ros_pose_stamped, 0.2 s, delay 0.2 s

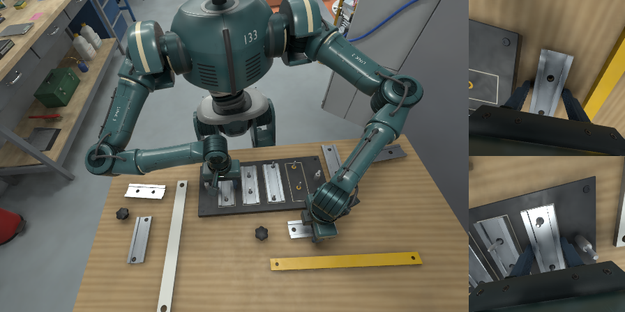R 332 -77 933, 0 0 -100, -10 -99 0, 51. L 511 161 914, 0 0 -100, 100 -8 0, 64. Base. Camera 679 -38 1601, -57 1 -82, 15 98 -9
right_pose: {position: {x: 0.3316, y: -0.0771, z: 0.9334}, orientation: {x: 0.999, y: -0.052, z: -0.001, w: 0.000}}
right_gripper: {position: 0.0514}
left_pose: {position: {x: 0.5107, y: 0.1607, z: 0.9137}, orientation: {x: -0.734, y: -0.680, z: 0.001, w: 0.001}}
left_gripper: {position: 0.0644}
base: {forward: 0.0000, left: 0.0000, turn_left: 0.000}

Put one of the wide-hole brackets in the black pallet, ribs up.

right_pose: {position: {x: 0.3314, y: -0.0767, z: 0.9325}, orientation: {x: 0.999, y: -0.052, z: 0.003, w: 0.004}}
right_gripper: {position: 0.0614}
left_pose: {position: {x: 0.5116, y: 0.1606, z: 0.9138}, orientation: {x: -0.733, y: -0.680, z: 0.000, w: 0.001}}
left_gripper: {position: 0.0404}
base: {forward: -0.0002, left: 0.0002, turn_left: 0.000}
